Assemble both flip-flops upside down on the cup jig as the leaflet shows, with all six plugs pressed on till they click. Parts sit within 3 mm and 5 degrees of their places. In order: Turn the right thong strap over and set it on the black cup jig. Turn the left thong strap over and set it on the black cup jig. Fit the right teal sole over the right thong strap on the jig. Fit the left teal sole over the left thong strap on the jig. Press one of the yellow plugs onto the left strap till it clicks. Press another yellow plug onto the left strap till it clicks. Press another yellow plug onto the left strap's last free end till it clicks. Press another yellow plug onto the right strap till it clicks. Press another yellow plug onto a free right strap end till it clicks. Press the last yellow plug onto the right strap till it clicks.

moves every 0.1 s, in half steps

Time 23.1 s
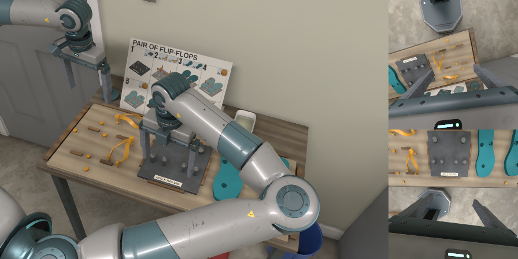C547 R499686389500600500591500459128e557633328 L434676446500600500409500541128e350622455

R498498499 L496498499
B502495500
B508484499
B515470498
B520459498
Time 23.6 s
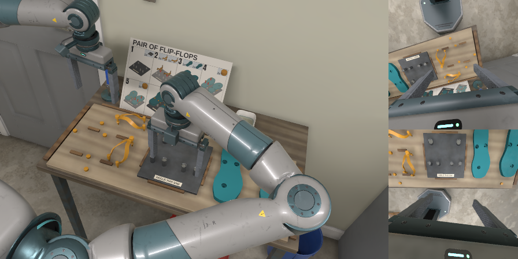C547 R507685389501600500591499458128e564633328 L442676446501600500409501542128e357622455

B522453498
R504500495 L506498495 B521456497
B517465498
B510479499
hold
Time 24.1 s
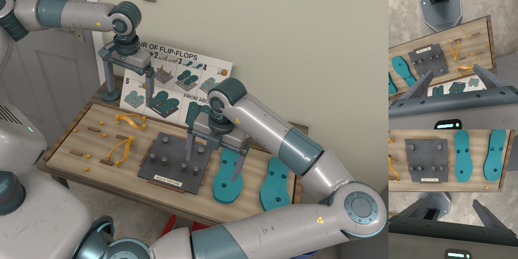C547 R530686388499600500591501458128e586633327 L465676446499600500409499542128e380622456

hold
hold
hold
hold
hold
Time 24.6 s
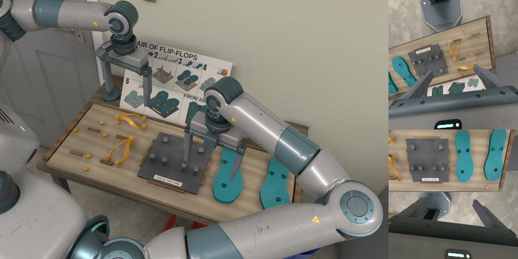C547 R529686388500600500591500458128e586633327 L464676446500600500409500542128e380622456

hold
hold
L496526501500504500460
L497558503500508500460
L499594504500514500460
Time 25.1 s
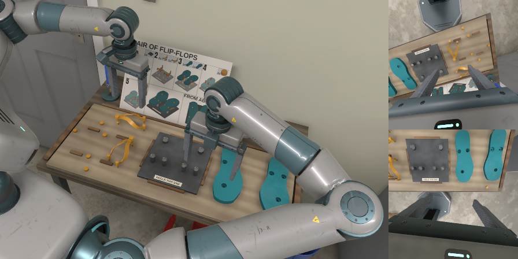C547 R529686388500600500591500458128e586633327 L464682446499600500411500545088e381624456

L498612506501516498460
L496622505501518498460e497570516
L494624505503518499481
L494622505502518501500
L496620505500518500500
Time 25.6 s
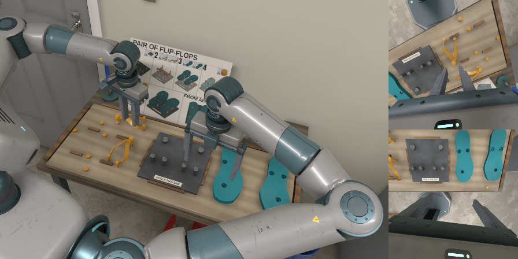C547 R529686388500600500591500458128e586633327 L464709448500600501417499556036e380639460

L498606506500516500500
L498586506501512498500
L497552503
hold
hold
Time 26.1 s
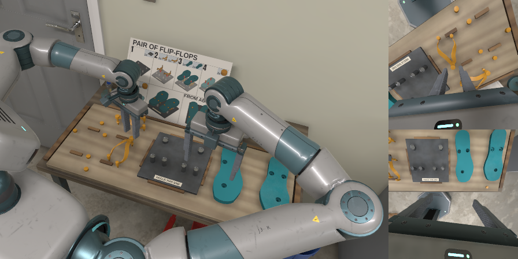C547 R529686388500600500591500458128e586633327 L464723449500600500421500562036e380650461

hold
hold
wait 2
L497496497
hold
hold
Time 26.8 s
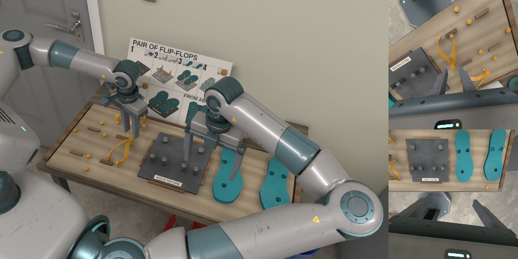C547 R529686388500600500591500458128e586633327 L463723448500600501421500562036e380650461

hold
R490494505501504509460 L498516499500502500500
R481490513500508519460 L499534502
R473486521501512532460 L499544502
R465484525501514538460 L502538501
R462480528504516541460
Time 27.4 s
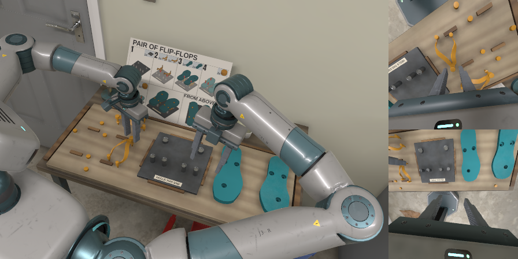C547 R525684391484599500587514453055e587636325 L464729449500600500422500562036e380653461

R461478530504516541469 L499508497
R463478530504516541500 L496500499
R463478530504516541500 L496500499500500500464
R463476530503516543500e507526485
R463476530501516542500e506526487 L498498499
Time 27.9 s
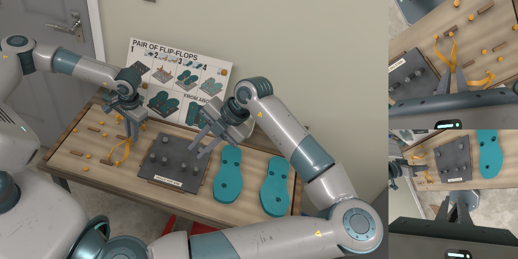C547 R517680398455589506572540443024e588641322 L464731449500600500422500562016e380654461

R463474530501516542500e507528485
R463476530504516541500e505534489
R463474530504516541500e504530489
R465474531503516543500 L498494499e500494500
R467472532501518542500 L499474497
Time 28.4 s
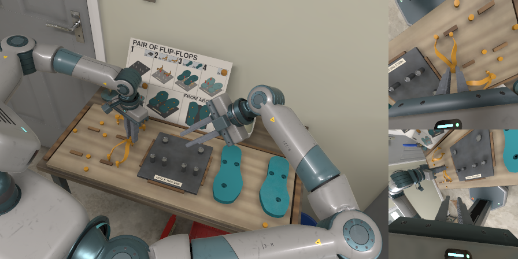C547 R510675404431571514549560437024e589647319 L464731449500600500422500562016e380654461

R467470532501518542500 L499450497499500497500
R467472532503518543500 L501434490493496496500
R467472532503516543500 L500432485486492491500
R469472532503516543500 L503442482478488485500
R469472532504516541500 L505454483471484480500
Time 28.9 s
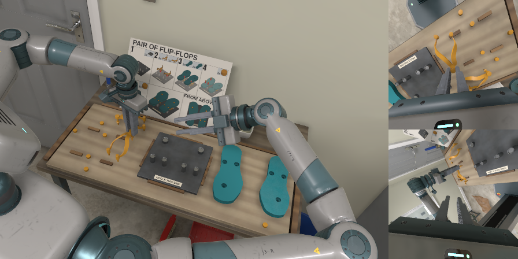C547 R503669412414545524519572433024e590655317 L465719447505600494420507559016e377649461

R471472533504516541500 L507460483467482477500
R471470533504516541500 L507460483465480477500
R472470531501516542500 L507458483466480475500
R472470531501516542500 L507456483466480475500
R472472531502516540500 L508452482465480477500
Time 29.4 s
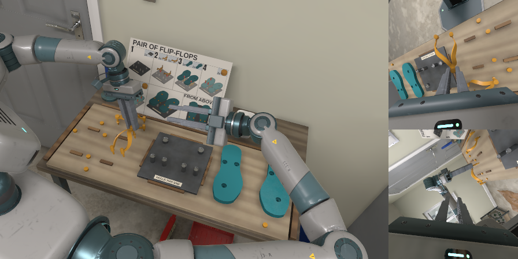C547 R497663419408517536488574434024e590665316 L467710443525593472416535542016e365654461

R467476532503516539500 L508448482465480477500
R456482532502510526500 L510446482465480477500e454520494
R446488531 L509446484468480475500e456524493
R456494522501502504500 L507444483468480475500e459526491
L507444483466480475500e455532490
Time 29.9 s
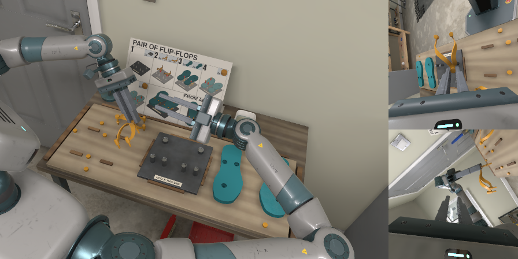C547 R488659426409500542471571436024e588671322 L469698440545578456420557518016e355659459

L508444482465480477500
L509442484465480477500
L509440484465482477500
L509440486466482475500
L506442487466480475500
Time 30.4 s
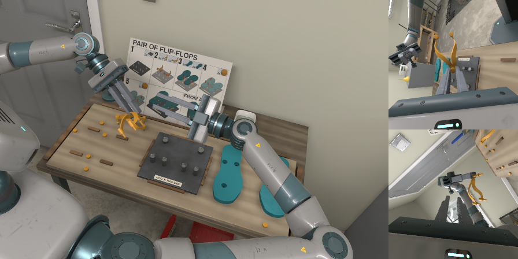C547 R488660426409500542470571436024e588672323 L471686437565555447431571490016e346666456

L506440487466480475500
L506440487466480475500
L508440488465480477500
L507440490467480477500
L507440490468480475500
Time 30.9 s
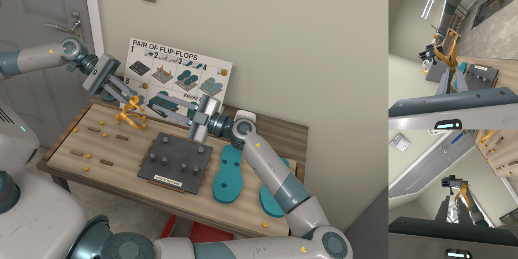C547 R488660426409500542470571436024e588672323 L473673435580529448448576461016e338673453

L505440489468480475500e476538482
L503442490466482475500e476536482
L502448494469484478500e482532484
L502458494476486482500e487528488
L501472496485492489500
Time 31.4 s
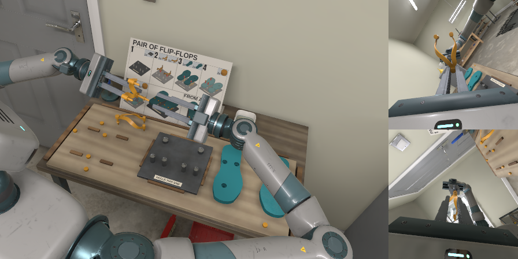C547 R487660426409500542470571436024e588672323 L474662433590503456467572439016e332680449

hold
hold
hold
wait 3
R499496496 L499498496
hold
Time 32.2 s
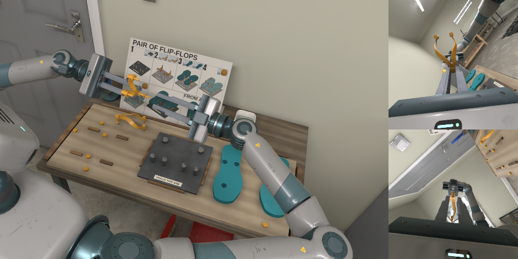C547 R488660426409500542470571436024e588672323 L474660433590500457470571436016e332681448

hold
hold
hold
R479498506
R464500514502502501500
R452500519
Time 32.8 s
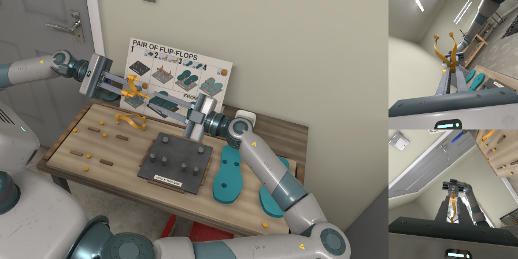C547 R484659427410500543470571436024e587672325 L474660433590500457470571436016e332681449

R457498518
R470498509
R486498504
R496498499
R499498497500500500476
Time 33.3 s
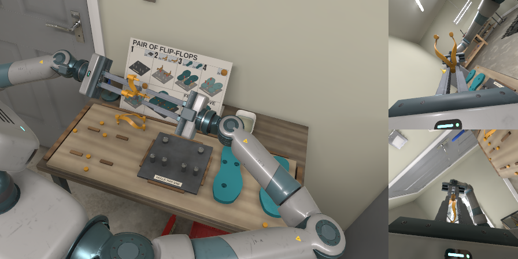C547 R479659429410499543469571437021e586672330 L474660433590500457470571436016e332681449

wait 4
L501498498
hold
hold
R499498497 L499498497500498500520
hold
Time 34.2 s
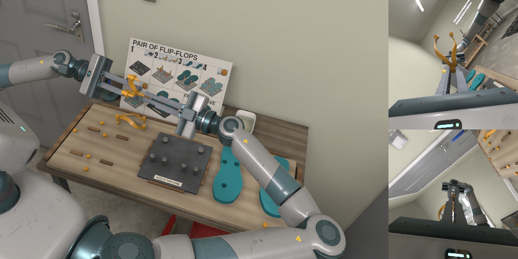C547 R479660429410499543469571437005e586672330 L474660433590500457470571436030e332681449

hold
hold
R508500496501500498500 L488500505
R522504490502498494500e504490487 L468502515
R533512489500494485500 L457508524501496504500
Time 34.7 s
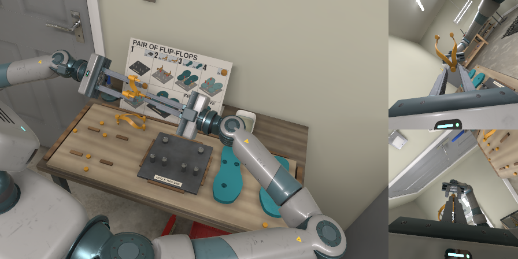C547 R481660429410500543470571437005e587672329 L473661434591500458470570436036e330681448

R535524496500490475500 L460518527498492514500
R532536504501486465500 L470530528496484526500
R533542508500482460500 L482542532494480534500
R534544511499480458500 L485548533493476536500
R535544509499480456500 L485550533493476537500
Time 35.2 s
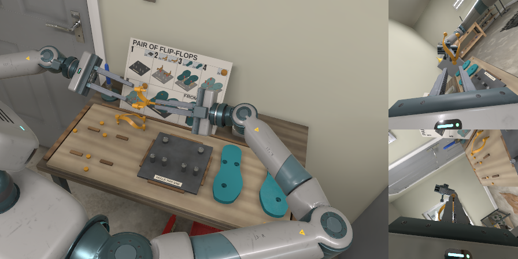C547 R488667430408522533495576435005e587663331 L466668441593515468466562430036e321671445

R535544509499482456500 L485550533493476537500
R537544509501482456500 L484548533494476538500
R537544509501482456500e486452546 L484550533494476538500e497452503
R539544510501480456500 L484548533494476538500
R539542510499482456500 L484550533492474539500e511426505
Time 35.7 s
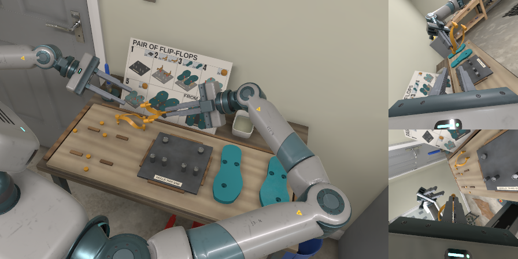C547 R496678432416550520529573438005e584654340 L463679448590539483464548420036e319658445

R541542511499482456500 L484548533492474539500e518412508
R541542511500482454500 L482548532494474540500
R541542509501480456500 L480550531494476540500
R541540511501480456500 L480548531494476538500
R541540511501482456500 L480548531493476537500
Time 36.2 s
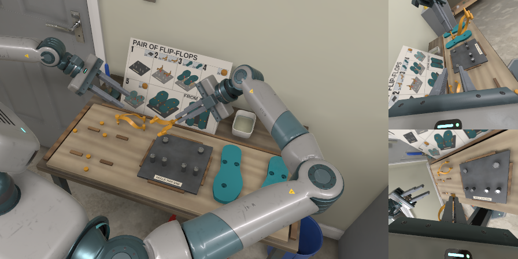C547 R505687435435575509559558444005e580645349 L459690456577563495468533411036e323644447

R543540511501482456500 L478548531493474537500
R543540511501482456500 L478548529492474539500
R543538511499480456500e472468544 L478548529494476540500
R541538511499482456500e470466543 L478546529494476538500
R539536510501480456500e467464544 L478546529494476538500
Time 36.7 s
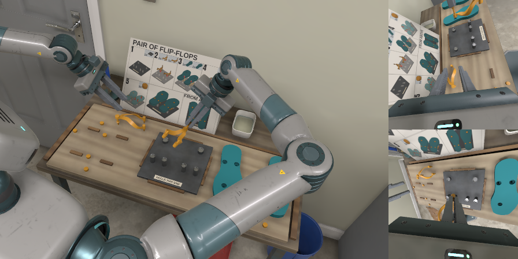C547 R514695438458591503580538454005e574638358 L455700462559581503476520405036e332636450

R537538507501480456500e469472540 L477544526494476538500
R537534509501480456500e469478539 L478540524494476538500
R534534506501482456500 L479536521494474538500
R533544508502484461500 L479534519494474538500
R536560511501486469500 L480532517494476540500
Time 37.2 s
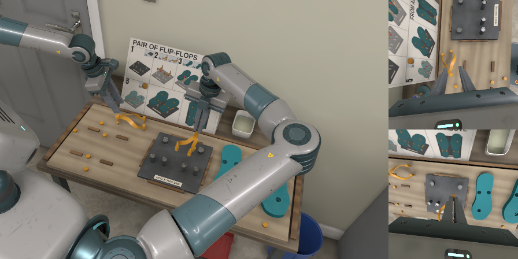C547 R523705441492600500594507468005e568633365 L450710468530595507492509401036e346630454

R532576510500492479500 L479534519493476537500
R527582508 L479540521493476537500
R515566505 L479546519494478534500
R506538502 L481548515495482530500
L486538510497486522500
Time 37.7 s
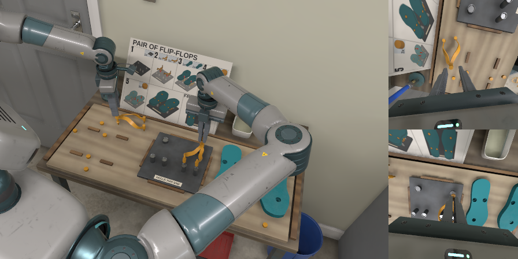C547 R528720443502600499596498471005e567640369 L446720473503600503507503400036e362629457

L492522506
hold
hold
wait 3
R499498497
L500498500
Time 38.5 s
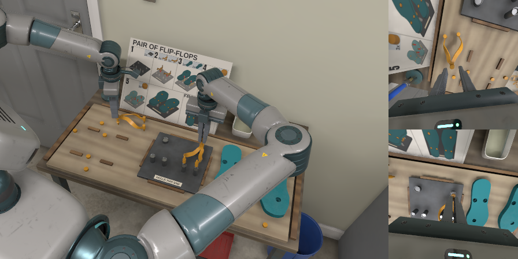C547 R528720443501600500596498471005e567640369 L445723474498600503510503401036e366630458

hold
hold
hold
R501510498502498501500 L500516500496502499500
R500522500 L499534504495504496500
R500530500 L497544503
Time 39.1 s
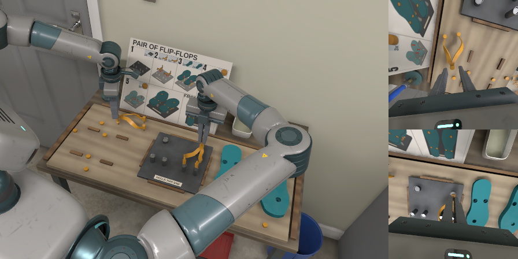C547 R528722443501600500596499472005e568641368 L445725474498600501509501400036e366632458

R500526500 L497538503497502497500e503524505
L498522499
R499504497502500501500 L499510497
hold
R499498497502500501515 L499500497500500500464
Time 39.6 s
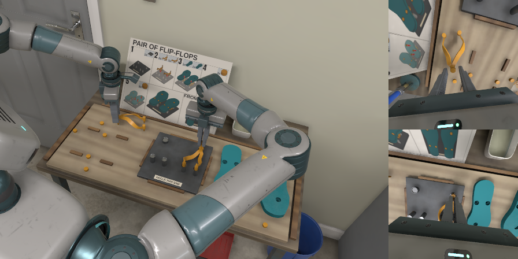C547 R528725443501600501596499472005e568643369 L445731475500600500508500400036e366635459

R499500497500500500500
hold
R501498498
L498496499
L498484499
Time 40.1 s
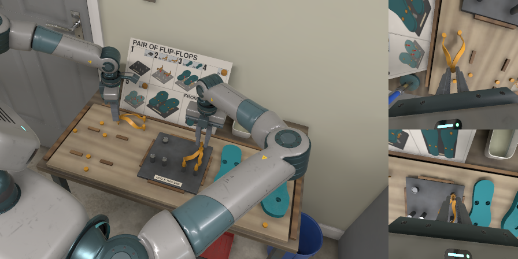C547 R528725443501600501596499472020e568643368 L445731475500600500508500400016e366635459

L499468497
L501458498
R499498497 L501456498
L501468498
hold
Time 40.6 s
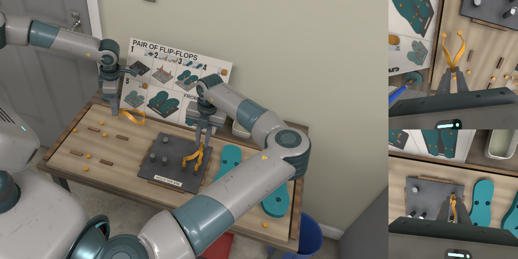C547 R528725443501600501596499472020e568643368 L445723475500600500508500400016e365632458

hold
hold
R498476499501502504500e497486501 L508474488503506490500
R494454498501504511500e502480494 L517452480506512481500
R490438497499510523500 L523442474507518471500
R486436491498514533504 L523450474507522464500
